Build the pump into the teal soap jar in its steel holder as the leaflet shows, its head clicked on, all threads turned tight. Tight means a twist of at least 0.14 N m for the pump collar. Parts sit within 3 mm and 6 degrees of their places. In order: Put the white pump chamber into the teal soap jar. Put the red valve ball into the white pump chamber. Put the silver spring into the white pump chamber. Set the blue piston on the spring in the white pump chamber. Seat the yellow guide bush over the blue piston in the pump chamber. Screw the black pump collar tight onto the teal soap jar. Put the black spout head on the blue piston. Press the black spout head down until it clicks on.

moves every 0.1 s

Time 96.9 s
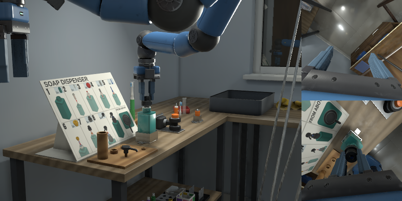C509 R492557600500600500593500536029e538496535 L432518412500600500502500400094e507485398

R501512499
hold
hold
R500505500
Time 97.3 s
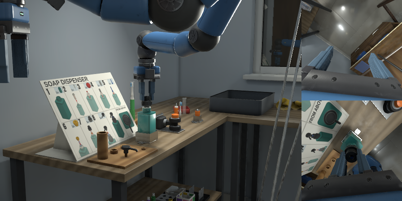C509 R492557600500600501593500536029e538496535 L433518412500600500502500400094e507485398

R500500501
R499498502
hold
R501502500
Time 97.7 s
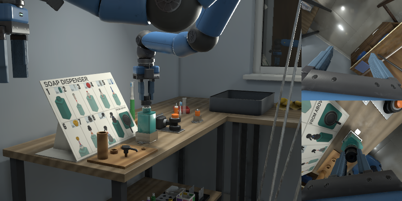C509 R492557601500600499593500536029e538496536 L432518413500600500502500400094e507485398

R501505499
R501508499
R501511499
R501512499
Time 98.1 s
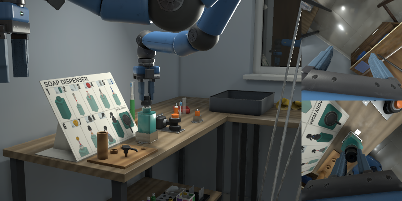C509 R492557601499600501593500536029e538496536 L433518412500600500502500400094e507485398

hold
hold
R501503499
R501494498500500500500
R500484498502500501500
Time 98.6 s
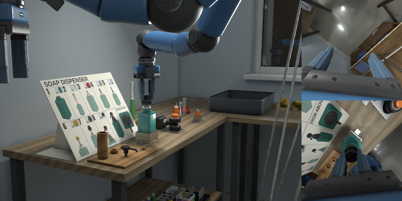C509 R492555601499600501593500536029e539497535 L432518413500600500502500400094e507485398

R501477497504500501500
R503479493505500501500
R504483489505500502500
R505488488
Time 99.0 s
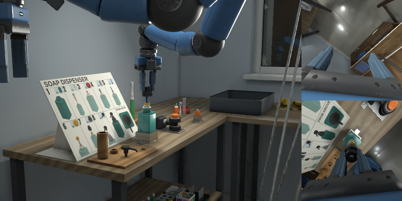C509 R493547597497600508593500536029e541500530 L432518413500600500502500400094e507485398

R505493489501500500500
R503498494501500500500
R500500498
hold
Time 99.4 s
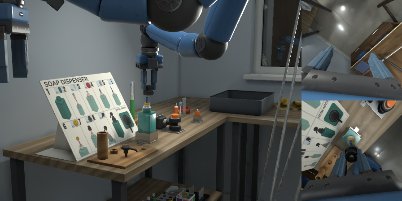C509 R494545595497600509593500536029e543502527 L432518413500600500502500400094e507485398

hold
R498501507
R496503514
R497508513
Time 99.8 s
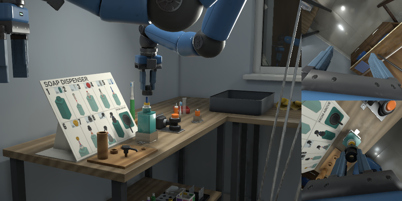C509 R493547598497600509593500536029e542501529 L432518413500600500502500400094e507485398

R498514508
R499518503
R500520500
R501515499
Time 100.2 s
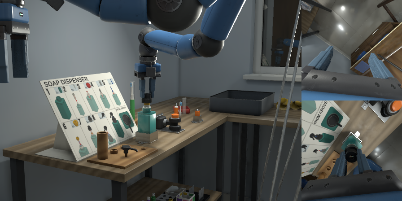C509 R492554600497600509593500536029e541500530 L432518413500600500502500400094e507485398

R501509500
R500507500
R500506500
R500503500
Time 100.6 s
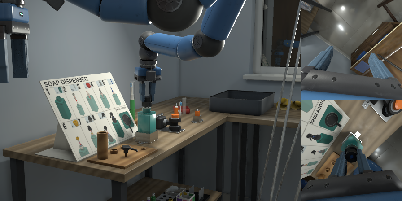C509 R492558600497600509593500536029e542500530 L432518413500600500502500400094e507485398

hold
hold
hold
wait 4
R500502500
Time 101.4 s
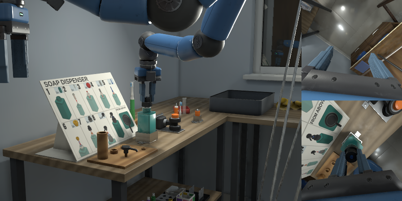C509 R492558600497600509593500536029e542500530 L432518413500600500502500400094e507485398

R500504500
R500505500
R500507500
R500508500
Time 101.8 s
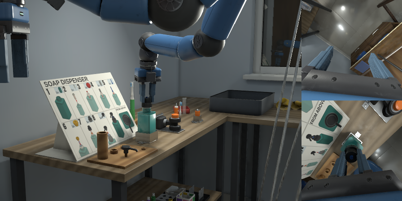C509 R492558600496599510593500536029e541500530 L432518412500600500502500400094e507485398

hold
hold
R500502500
R500498500
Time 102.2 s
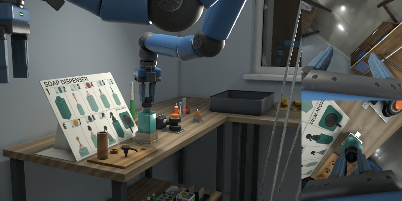C509 R492558600496599510593500536029e542500530 L432518413500600500502500400094e507485398

R500497500497500499500
R500497501497500499500
R500498500498500500500
R501500499
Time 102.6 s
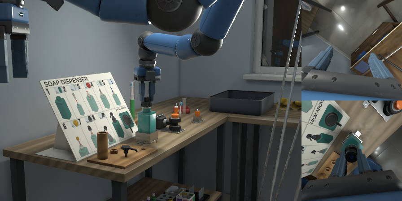C509 R492558600497600506593501536029e541499532 L432518413500600500502500400094e507485398

R501502500
R500505500
R500506501
R500507500
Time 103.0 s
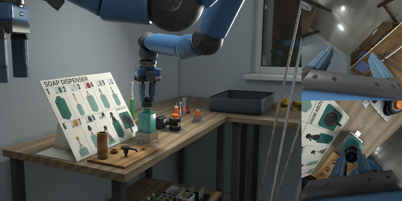C509 R492558600497600506593501536029e540499532 L432518412500600500502500400094e507485398

R500508500
hold
hold
R500503500
R499498501
